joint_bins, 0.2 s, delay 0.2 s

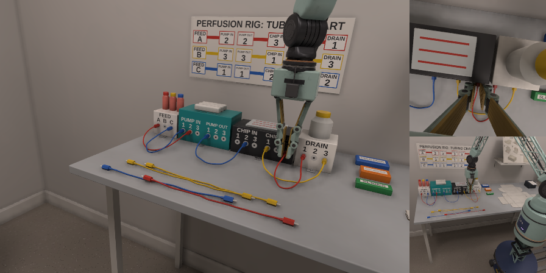R joints 51 44 114 0 23 39, 471 -543 57, 0 0 -100, -100 -1 0, 11. Torso joints 164. Base. Camera 358 258 343, 42 -85 -32, -89 -45 6

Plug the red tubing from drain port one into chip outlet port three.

127 128 128 130 130 126 1 128 128 128 128
